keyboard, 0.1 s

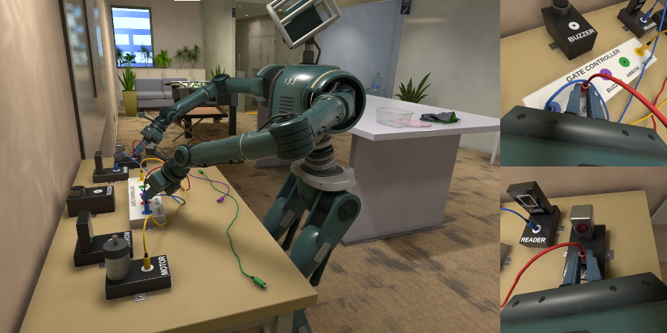R -466 404 1364, -59 69 -42, -57 1 82, 11. L -291 405 919, -65 69 31, 44 1 90, 12. Base. Camera 460, 1 32 95, 100 -2 0

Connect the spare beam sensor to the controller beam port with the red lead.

R> f4 w2 i1 l1 x11 L> d1 f5 l1 x12
